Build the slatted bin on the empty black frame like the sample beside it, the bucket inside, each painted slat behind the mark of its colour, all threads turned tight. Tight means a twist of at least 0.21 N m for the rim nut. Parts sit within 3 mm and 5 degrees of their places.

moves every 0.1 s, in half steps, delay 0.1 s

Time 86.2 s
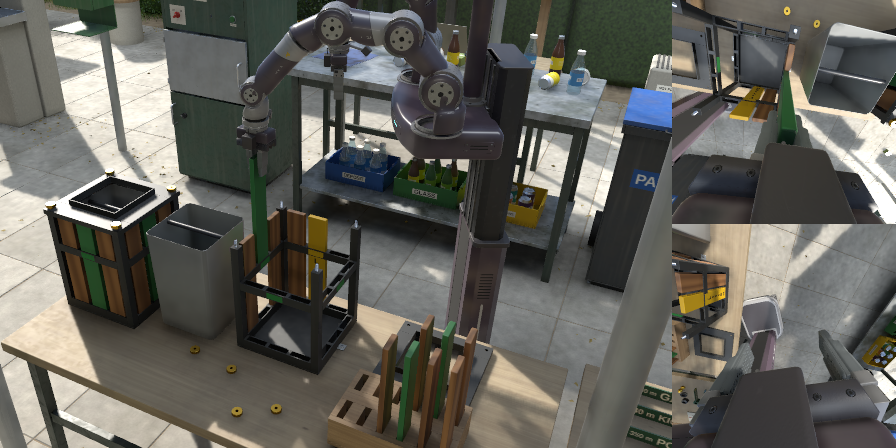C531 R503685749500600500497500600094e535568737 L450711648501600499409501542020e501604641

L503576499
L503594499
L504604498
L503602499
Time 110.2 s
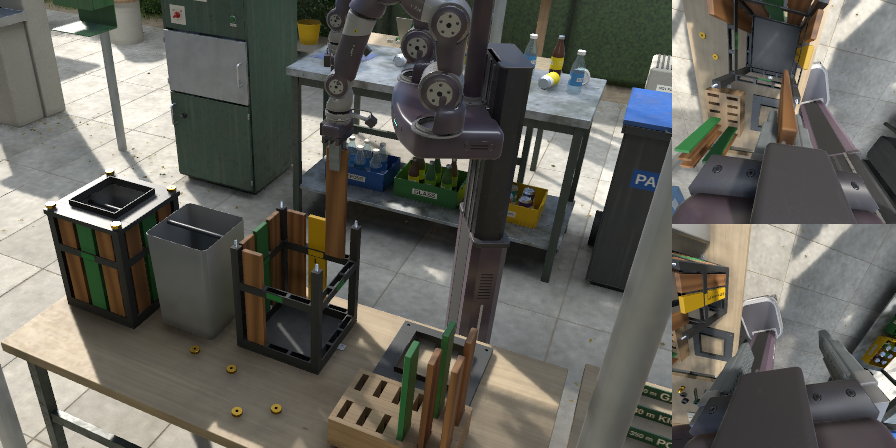C531 R503685749500600500497500600094e535568737 L505701646501600499542501591020e532579639

L518510546
L514506526
L508502513
hold
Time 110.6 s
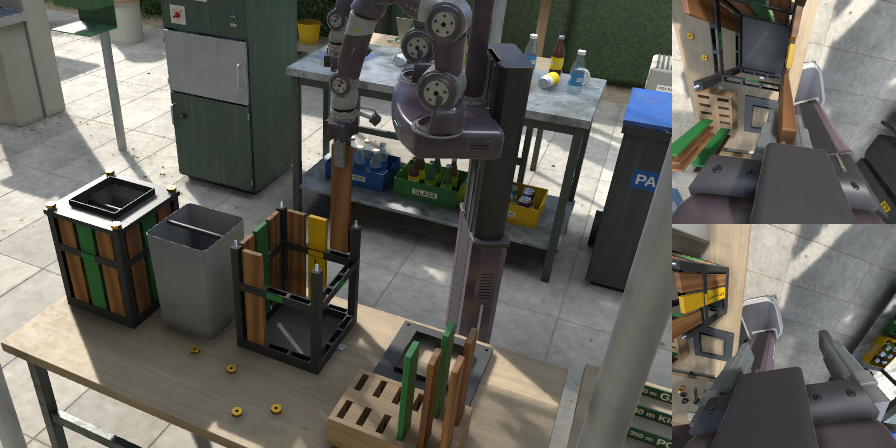C531 R503685749500600500497500600094e535568737 L508703655501600499542500591020e532581646

hold
hold
L500502500
L500510500
L501516498
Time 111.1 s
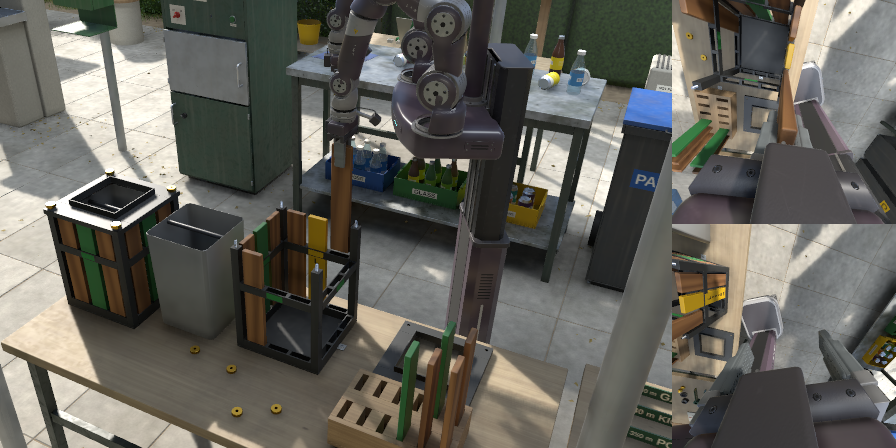C531 R503685749500600500497500600094e535568737 L508704655501600500542500591020e532582646

L501518498
L501516498
L501512498
L503504499
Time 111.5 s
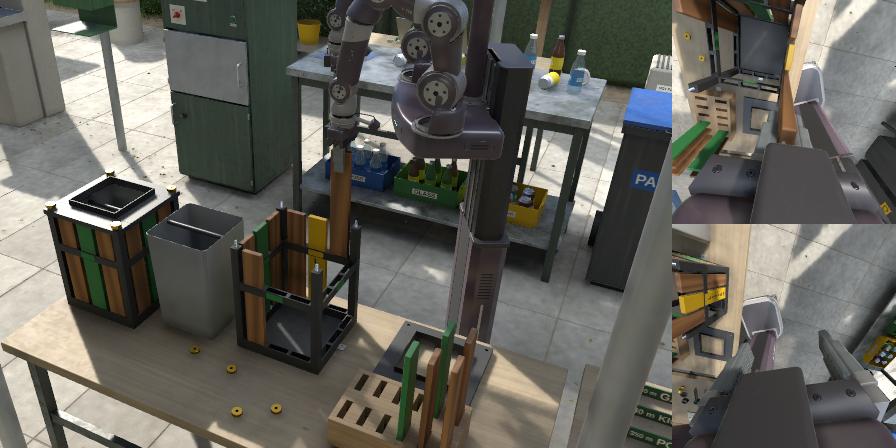C531 R503685749500600500497500600094e535568737 L507708655501600500542500591021e529585647

L503500499
hold
hold
L503508499
